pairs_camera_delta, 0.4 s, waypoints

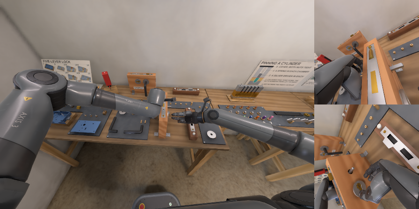R 105 65 630, -100 -5 2, 0 29 96, 38, tips 17 19 124, 26 74 124, 6 74 124, -13 40 66. L -14 19 684, 0 67 74, 26 71 -65, 0, tips 17 -36 106, 25 -55 108, 6 -45 63, -13 -42 57. Base. Camera 612, 0 -70 -71

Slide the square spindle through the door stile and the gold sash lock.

R: position x=+0 y=+0 z=+0 grip=+1 thumb thumb_x=+0 thumb_y=+0 thumb_z=+0 index index_x=+0 index_y=+0 index_z=+0 middle middle_x=+0 middle_y=+0 middle_z=+0 ring ring_x=+0 ring_y=+0 ring_z=+0 | L: position x=+3 y=-1 z=+0 thumb thumb_x=+0 thumb_y=-1 thumb_z=-1 index index_x=+0 index_y=+2 index_z=+0 middle middle_x=+0 middle_y=+0 middle_z=+0 ring ring_x=+0 ring_y=+1 ring_z=+0 | base forward=+0 left=+0 turn_left=+0.0
